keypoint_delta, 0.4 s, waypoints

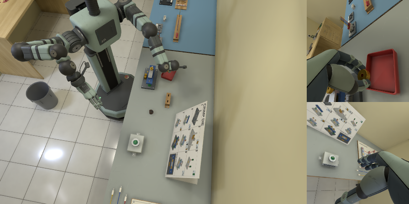R -304 857 454, 0 100 0, 70 0 -71, 81, tips 13 -10 103, 18 89 104, 3 90 105, -11 90 102. L 97 1146 842, 0 100 0, 31 1 -95, 18, tips 13 -22 105, 21 -53 106, 6 -53 105, -8 -36 47. Base. Camera 1241, -1 89 45, 100 1 0

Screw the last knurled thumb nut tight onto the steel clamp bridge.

R500499501500499499500499499 L412480468504501523490501478t502488497i499508498m500505498r500500500 B500500500
